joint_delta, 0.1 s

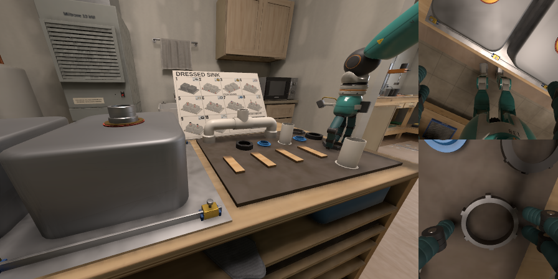R joints 71 127 -106 95 -60 51 -108, 179 -678 28, 0 0 -100, -24 -97 0, 74, tips 0 -46 146, 12 44 147, -12 45 147. L joints 122 46 -66 77 -68 110 -25, 468 71 349, 0 0 -100, 0 -100 0, 126, tips 0 75 145, 12 -74 147, -12 -74 147. Torso joints 466. Base. Head -46 20. Camera 172 -67 196, 65 -67 -34, -72 -70 0

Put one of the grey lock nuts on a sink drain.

R499497498499501496500500t500500500i500500500m500500500
